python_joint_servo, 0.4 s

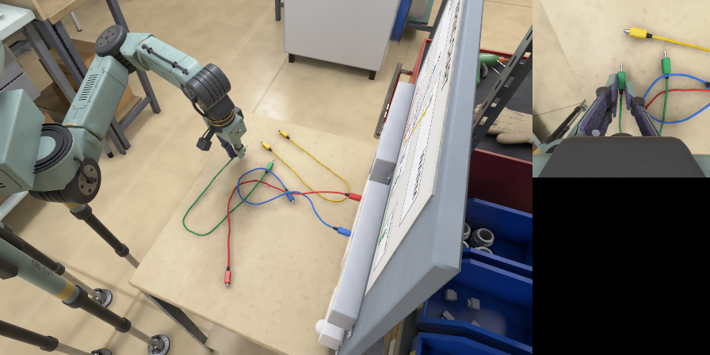R joints -68 103 70 127 -101 -99 -96, 618 40 48, 15 12 -98, 57 -82 -1, 11. Torso joints 617. Base. Camera 569 -545 716, 12 58 -81, 96 -26 -4
arm.servo_j([-1.188, 1.799, 1.222, 2.209, -1.770, -1.734, -1.668])
arm.gripper.move(0.011)
torso.move(0.617)
base.move(0.000, 0.000, 0.000)

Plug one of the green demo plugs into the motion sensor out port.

arm.servo_j([-1.123, 1.843, 1.087, 2.304, -1.916, -1.678, -1.306])
arm.gripper.move(0.000)
torso.move(0.618)
